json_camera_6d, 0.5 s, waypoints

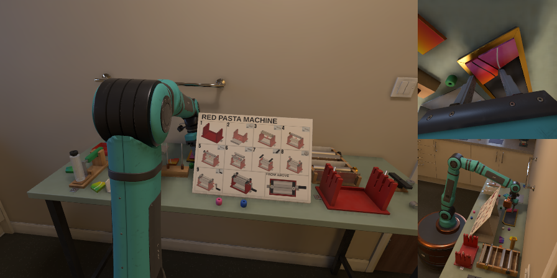R -43 76 1006, 20 93 31, 38 -36 85, 54. Base. Camera 1343, 3 -91 -41
{"arm": {"position": [-0.043, 0.076, 1.006], "rotation": [-0.904, 0.051, 0.425, 0.380, -0.364, 0.850], "gripper": 0.054}, "base": [0.000, 0.000, 0.000]}

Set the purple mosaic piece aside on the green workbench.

{"arm": {"position": [-0.052, 0.044, 0.991], "rotation": [-0.934, 0.023, 0.357, 0.318, -0.406, 0.857], "gripper": 0.054}, "base": [0.000, 0.000, 0.000]}
